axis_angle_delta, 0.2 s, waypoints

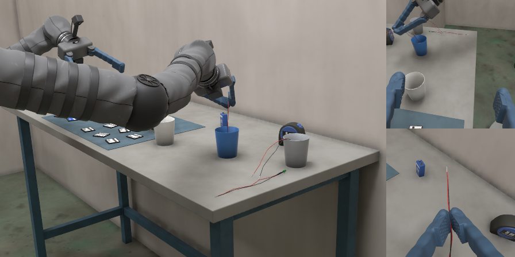R 758 125 987, 62 54 -58, 78 -52 35, 0. L 457 341 1065, 35 -81 -46, -94 -32 -15, 124. Camera 141 -1103 1296, 37 89 -27, 92 -39 -4

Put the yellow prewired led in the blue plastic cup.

right position: -0.3 -0.4 -1.6
left position: 0.0 0.0 0.0
